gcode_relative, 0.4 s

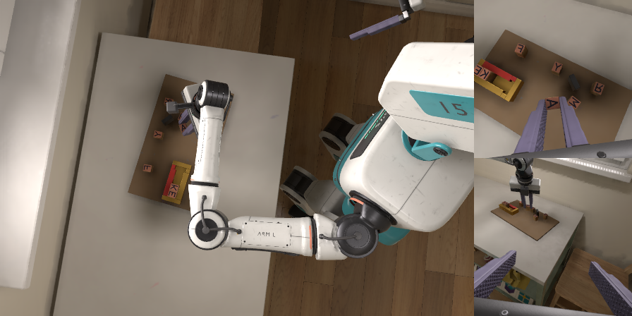R 357 -213 283, 52 63 -57, 78 -63 0, 128. L 531 251 103, 20 30 -93, 84 -54 1, 23. Camera 305 345 1302, 5 -9 -99, -80 -61 2

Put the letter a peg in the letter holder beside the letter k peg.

T2 G91 G1 X-37.2 Y75.8 Z-0.4 A-0.1 B0.2 C31.5 S0.0
